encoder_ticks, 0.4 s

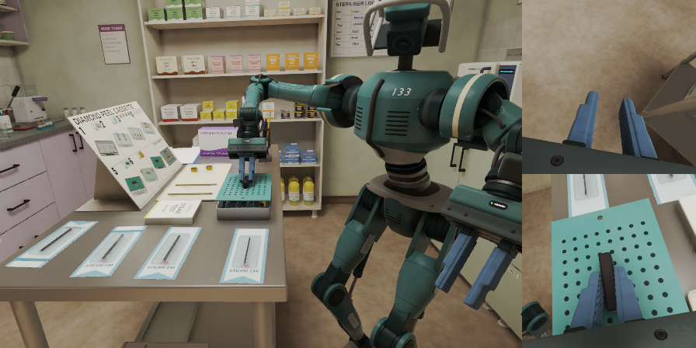R joints 110 62 -119 119 -86 31 -1, 479 -150 78, 41 58 -71, 82 -57 1, 14. L joints 23 62 0 107 -120 82 12, 516 436 110, 64 -3 -77, -6 -100 -1, 24. Torso joints 375. Base. Camera 875 575 367, -50 -81 -32, -85 53 -3
3302,2750,695,3397,1067,2400,2032,14,2315,2751,2047,3265,685,2977,2183,24,375,0,0,2048

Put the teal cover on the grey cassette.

3298,2751,693,3396,1064,2397,2030,0,2314,2751,2048,3265,685,2976,2183,24,375,0,0,2048
